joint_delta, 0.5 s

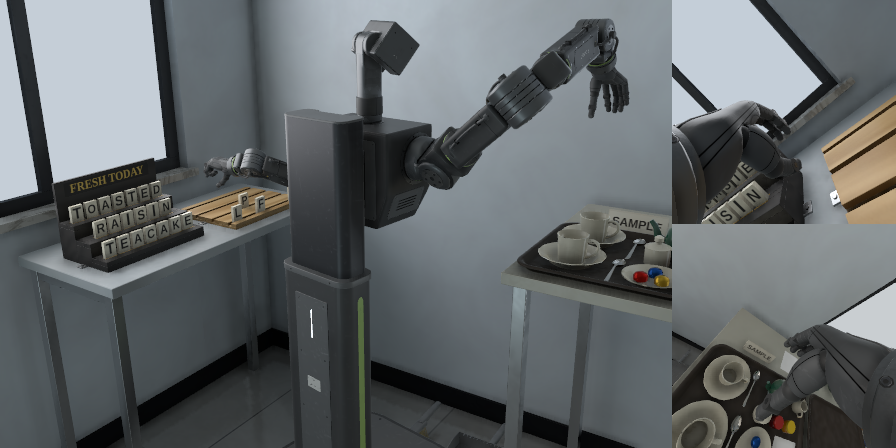R joints 33 131 -11 103 129 -69 3, 361 -439 419, 0 0 -100, 100 0 0, 81, tips 13 -10 103, 18 89 104, 3 90 105, -11 90 102, -24 88 86. L joints 46 14 108 132 0 -59 -50, 48 670 134, -10 61 -78, 13 -77 -62, 35, tips 12 -15 104, 20 -63 105, 5 -63 105, -8 -34 56, -18 -33 50. Torso joints 676. Base. Camera -1222 -1163 713, 67 67 -32, 70 -71 -3

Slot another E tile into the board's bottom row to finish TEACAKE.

L542481444465450569508500t500499499i500501500m500500500r500500500l501500499 B500500500
